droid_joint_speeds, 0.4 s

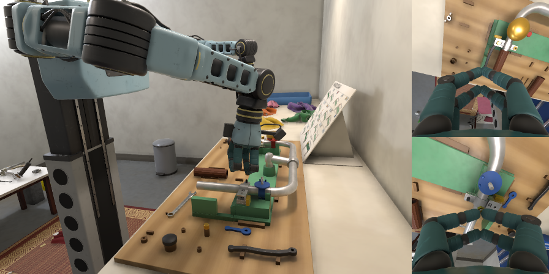R joints 81 25 -102 85 -90 83 -49, 455 -109 107, -17 -7 -98, 34 -94 1, 0, tips 19 -7 109, 19 9 110, -19 6 108, -19 -6 108. L joints 78 84 -84 115 -93 86 -45, 404 367 205, 0 0 -100, 25 -97 0, 0, tips 19 7 128, 19 -3 126, -19 -4 127, -19 6 126. Torso joints 748. Base. Camera 564 -675 364, -30 92 -26, 95 30 -6

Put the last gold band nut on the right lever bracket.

[-0.03, -0.06, -0.03, 0.00, -0.04, 0.00, -0.15, 1.00, 0.000, 0.000, 0.000, 0.000, 0.000, 0.000, 0.000, 0.000, 0.000, 0.000, 0.000, 0.000, 0.00, 0.00, 0.00, 0.00, 0.00, 0.00, 0.00, 1.00, 0.000, 0.025, 0.016, 0.000, -0.031, 0.028, 0.000, -0.031, 0.027, 0.000, 0.031, 0.027, 0.000, 0.000, 0.000, 0.000]
